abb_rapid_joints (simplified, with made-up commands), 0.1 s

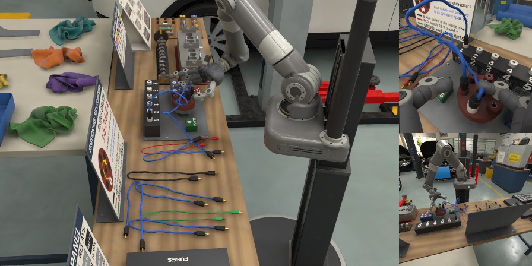R joints 19 46 -39 124 48 115 -113, 485 -158 118, 62 67 -42, 73 -68 -1, 38, tips 0 -33 160, 30 118 162, 0 29 161, -30 118 162. Torso joints 811. Base. Camera 198 1501 1171, 11 -79 -60, -99 -17 3
MoveAbsJ [18.7,46.2,-39.1,124.3,48.2,114.6,-112.8], v10, fine, tool0;
g_MoveTo 38.4;
Set_thumb [0.0,-32.7,160.2];
Set_index [30.3,117.9,162.5];
Set_middle [0.0,29.0,160.9];
Set_ring [-30.3,117.9,162.3];
Set_torso [811.3];
Set_base [0.0,0.0,0.0];

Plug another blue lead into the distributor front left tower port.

MoveAbsJ [18.9,46.5,-39.0,124.1,48.0,114.8,-112.6], v20, fine, tool0;
g_MoveTo 59.1;
Set_thumb [0.0,-37.7,160.2];
Set_index [30.3,125.1,157.0];
Set_middle [0.0,45.0,160.9];
Set_ring [-30.3,124.9,157.3];
